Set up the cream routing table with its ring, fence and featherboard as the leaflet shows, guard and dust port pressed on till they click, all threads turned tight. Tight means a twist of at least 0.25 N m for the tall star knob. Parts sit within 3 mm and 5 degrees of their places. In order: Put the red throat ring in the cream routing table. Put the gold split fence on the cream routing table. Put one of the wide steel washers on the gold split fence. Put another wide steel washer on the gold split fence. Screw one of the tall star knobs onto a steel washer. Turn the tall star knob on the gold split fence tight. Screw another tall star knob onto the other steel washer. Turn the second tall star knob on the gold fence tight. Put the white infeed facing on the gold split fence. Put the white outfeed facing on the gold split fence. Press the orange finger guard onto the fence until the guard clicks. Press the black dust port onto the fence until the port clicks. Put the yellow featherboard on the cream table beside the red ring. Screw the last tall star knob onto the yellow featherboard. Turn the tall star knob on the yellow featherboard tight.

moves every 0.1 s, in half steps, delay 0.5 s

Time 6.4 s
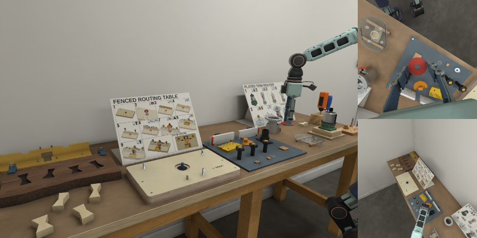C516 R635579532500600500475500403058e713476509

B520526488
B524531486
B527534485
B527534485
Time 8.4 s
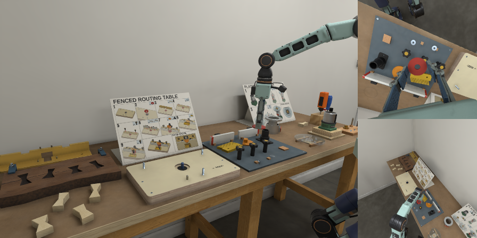C516 R595579517500600500462500408058e669476484

B521533486
B522534485
B522535485
B522535485
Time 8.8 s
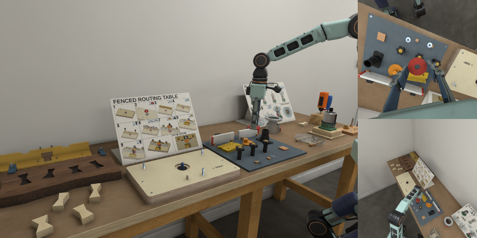C516 R588579514500600500459500409058e662476479

B521533486
B519531487
B517528488
B515524489
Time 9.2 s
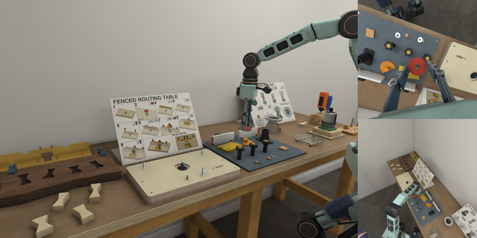C516 R575579509500600500455500411058e649476472

B512519492
B509515494
B505509496
B502504498
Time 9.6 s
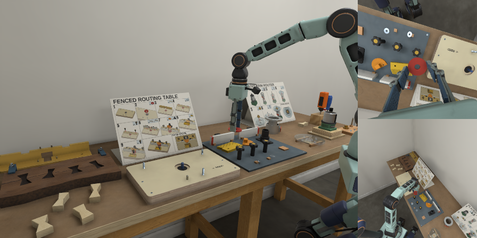C516 R562579505500600500451500413058e632476463

B502503499
B504508497
B507514495
B510520492
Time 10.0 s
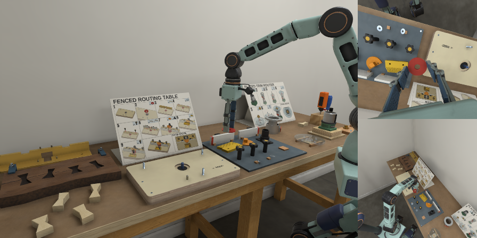C516 R557579503500600500450500414058e626476460

B513525490
B515528489
B516531488
B517534487
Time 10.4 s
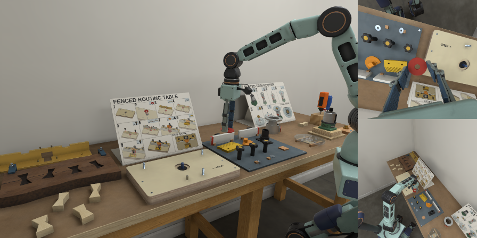C516 R554579502500600500449500414058e623476458

B518535486
B518535486
B518535486
B518535486
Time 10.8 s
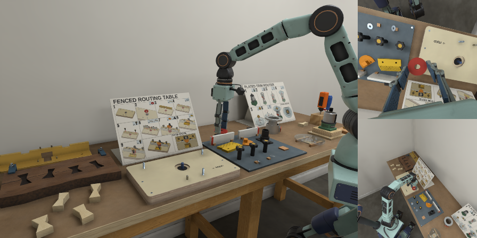C516 R545579498500600500446500416058e612476453

B517532488
B515528489
B513525490
B510521492
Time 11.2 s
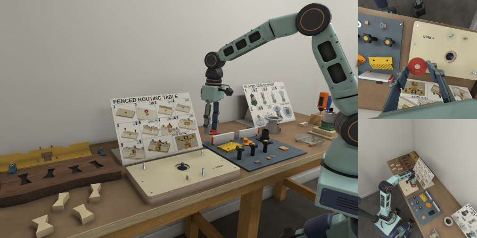C516 R535579495500600500443500418058e602476447

B508516494
B505510496
B502505498
B501503499
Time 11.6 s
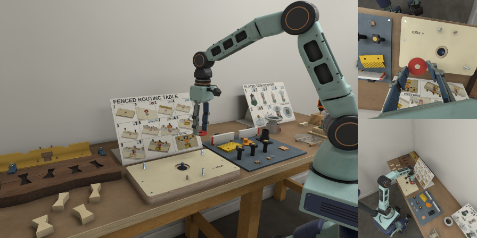C516 R524579491500600500440500420058e589476441

B503506497
B505511495
B507517493
B509522491
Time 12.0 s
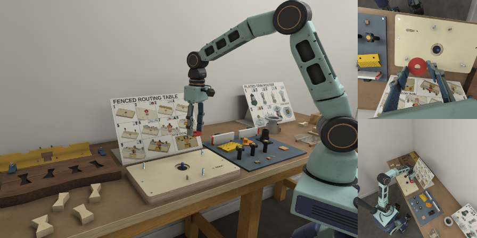C516 R519579490500600500438500421058e582476438

B511527490
B512530488
B514533487
B514535486
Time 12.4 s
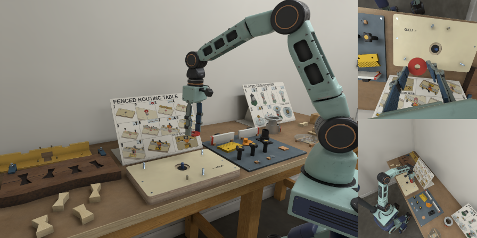C516 R516579489500600500438500422058e579476437

B515536486
B515536485
B515535486
B514533487
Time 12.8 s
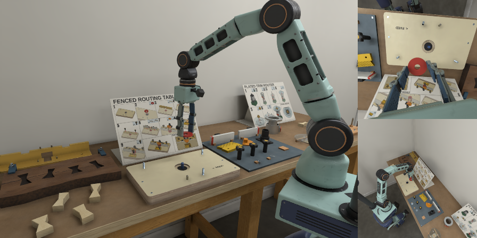C516 R508579486500600500435500424058e570476432

B513531488
B511528488
B509524490
B508520492
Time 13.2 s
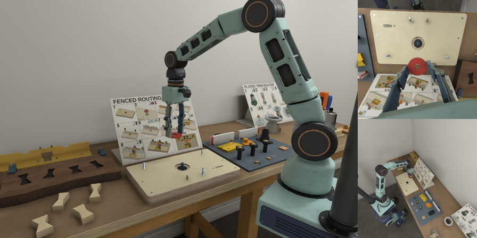C516 R495579482500600500431500427058e553476425

B507515494
B504509496
B501504498
B501503499
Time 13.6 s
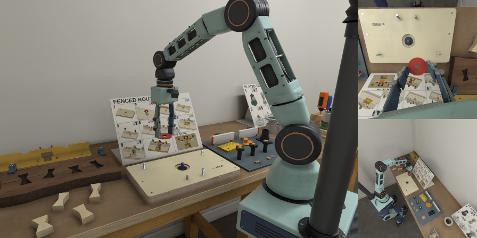C516 R487579480500600500429500429058e544476421

B502506498
B504512496
B505518494
B507523492
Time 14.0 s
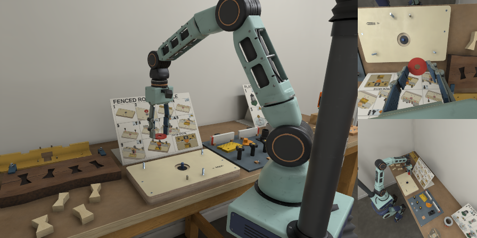C516 R482579479500600500428500431058e537476419

B508527490
B510530488
B510532488
B511534487
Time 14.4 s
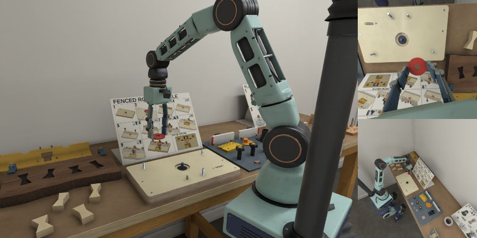C516 R480579478500600500427500431058e535476418

B511536487
B511537487
B511536487
B511534487
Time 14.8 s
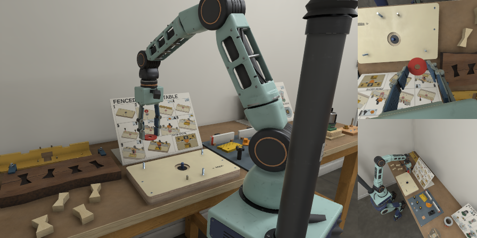C516 R472579475500600500425500434058e525476414

B511533487
B510531488
B508527490
B507522492
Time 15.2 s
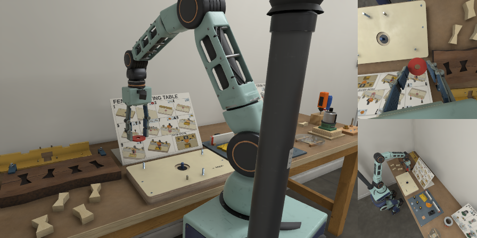C516 R460579472500600500423500437058e512476408

B505518494
B504513495
B502508497
B501503498
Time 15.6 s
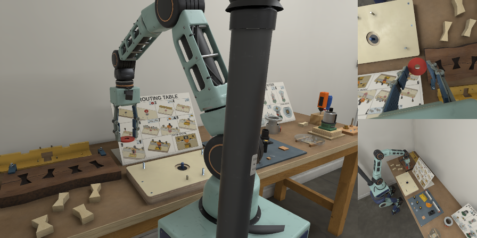C516 R450579469500600500420500440058e499476404

B501504499
B502508497
B503513495
B503518494
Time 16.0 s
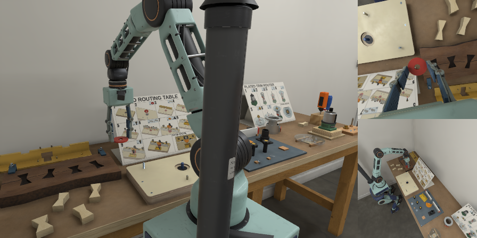C516 R445579468500600500419500441058e491476401

B504524492
B505528490
B507531489
B507533488
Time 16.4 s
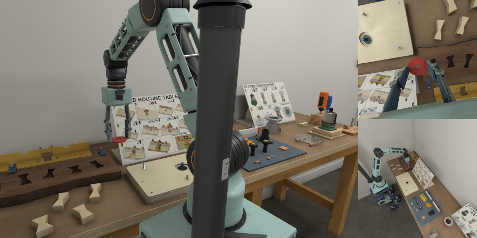C516 R443579467500600500419500442058e489476400

B507535487
B507536487
B507536488
B507535488
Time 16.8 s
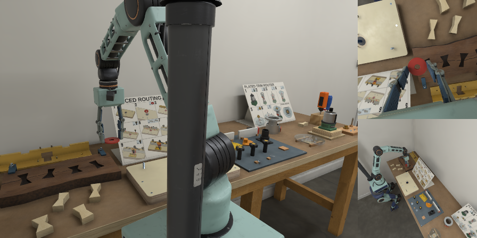C516 R437579465500600500417500444058e482476397

B507534488
B507532488
B506530489
B505526490
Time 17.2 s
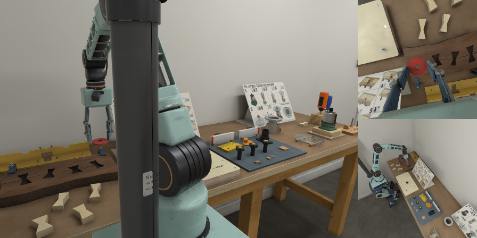C516 R426579461500600500415500447058e469476392

B505522492
B504518494
B503513496
B501508497
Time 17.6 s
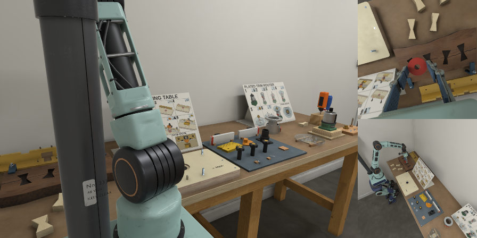C516 R416579459500600500413500450058e456476388

hold
hold
hold
hold
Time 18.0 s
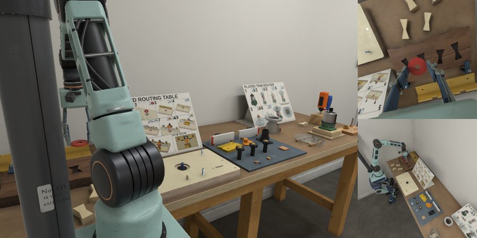C516 R410579457500600500412500452058e448476385

hold
R509486501500502500500
R522472503500506500500
R551468507500512500500
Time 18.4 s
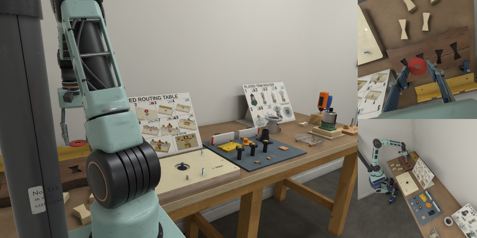C516 R409579457500600500412500452058e446476384

R578476511500518500500
R599486516500522500500
R606496516498524499500
R609500516498526499500
R609500516500526500500
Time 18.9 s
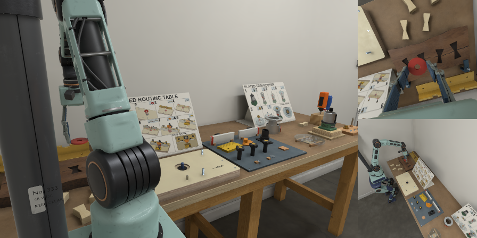C516 R411576457500600500411500454058e448475383

R609498516501524498500
R609498516501524498500
R607500515498526499500
R609500516500526500500
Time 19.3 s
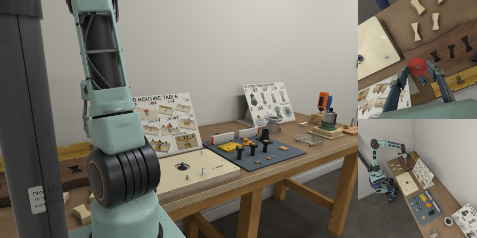C516 R431573460500600500405500469058e455472381

R608502517501524498500
R609506516501524498500
R609514516500526497500
R607524515501526498500
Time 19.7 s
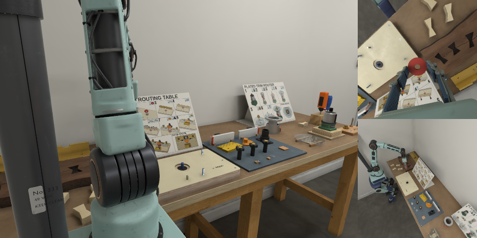C516 R458573463500600500401500490058e462471381

R597542515501522498500
R587558512501520498500
R564574511501516498500
R544584507501510498500
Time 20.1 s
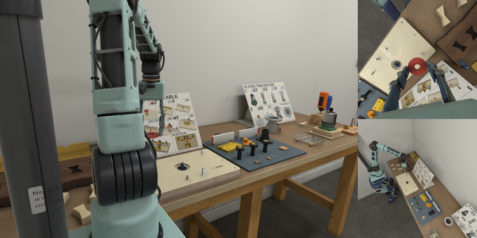C516 R479573465500600500400500506058e465472384

R522570503501504498500
R507550500
R500524500
hold
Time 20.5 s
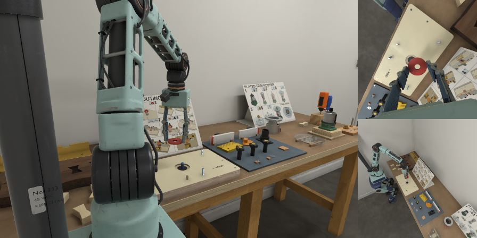C516 R502584468500600500403500525058e470477397

hold
hold
R497510493e493502503
R496522488
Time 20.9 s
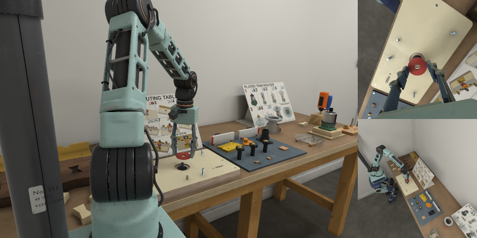C516 R506598468500600500404500528058e471481403

R497530490
R498532496
R500526500
R501518498
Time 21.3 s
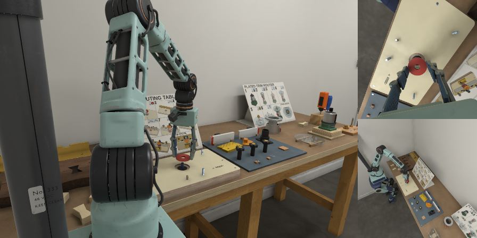C516 R506598468500600500404500528058e471481403

R501512498
R500508500
R500504500
hold
